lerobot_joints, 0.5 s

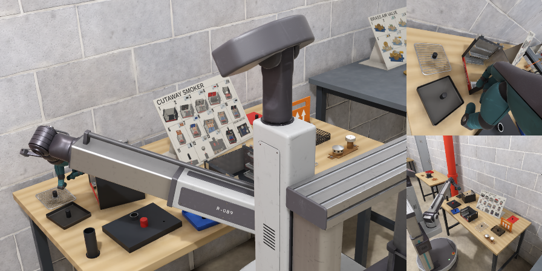R joints -40 105 281 -36 -103 83, 688 401 140, -2 2 -100, 62 -79 -3, 19, tips 17 21 105, 17 74 105, 7 37 87, -9 31 78, -19 32 70. Torso joints 448. Base. Camera -797 844 959, 76 -50 -41, -57 -82 -6
{"j1.pos": -40.0, "j2.pos": 105.0, "j3.pos": 280.5, "j4.pos": -36.2, "j5.pos": -103.3, "j6.pos": 82.7, "grip.pos": 20, "thumb_x.pos": 16.5, "thumb_y.pos": 21.3, "thumb_z.pos": 104.8, "index_x.pos": 16.8, "index_y.pos": 73.9, "index_z.pos": 104.9, "middle_x.pos": 6.6, "middle_y.pos": 36.6, "middle_z.pos": 87.1, "ring_x.pos": -8.8, "ring_y.pos": 31.1, "ring_z.pos": 78.4, "little_x.pos": -18.5, "little_y.pos": 32.1, "little_z.pos": 70.3, "t1.pos": 447.9, "forward.pos": 0.0, "left.pos": 0.0, "turn_left.pos": 0.0}

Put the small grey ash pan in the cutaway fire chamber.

{"j1.pos": -38.9, "j2.pos": 97.9, "j3.pos": 298.4, "j4.pos": -35.4, "j5.pos": -97.6, "j6.pos": 87.6, "grip.pos": 20, "thumb_x.pos": 16.6, "thumb_y.pos": 21.2, "thumb_z.pos": 104.6, "index_x.pos": 17.0, "index_y.pos": 73.8, "index_z.pos": 105.0, "middle_x.pos": 6.6, "middle_y.pos": 36.7, "middle_z.pos": 87.2, "ring_x.pos": -9.0, "ring_y.pos": 30.8, "ring_z.pos": 78.1, "little_x.pos": -17.4, "little_y.pos": 32.7, "little_z.pos": 70.3, "t1.pos": 448.0, "forward.pos": 0.0, "left.pos": 0.0, "turn_left.pos": 0.0}
